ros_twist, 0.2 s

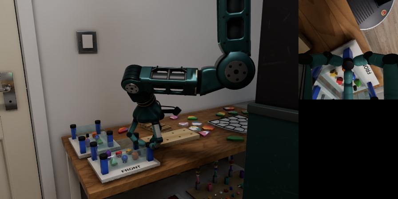R 278 84 63, 0 1 -100, -36 93 0, 23, tips 0 -20 134, 17 10 135, -17 10 134. Base. Camera -283 516 381, 77 -60 -22, -62 -78 -3

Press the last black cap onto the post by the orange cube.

twist: {linear: {x: 0.000, y: 0.000, z: 0.032}, angular: {x: 0.00, y: 0.00, z: 0.00}}
gripper: {position: 0.043}
thumb: {thumb_x: 0.000, thumb_y: -0.046, thumb_z: 0.012}
index: {index_x: 0.043, index_y: 0.022, index_z: 0.007}
middle: {middle_x: -0.039, middle_y: 0.022, middle_z: 0.012}
cmd_vel: {linear: {x: 0.000, y: 0.000}, angular: {z: 0.00}}
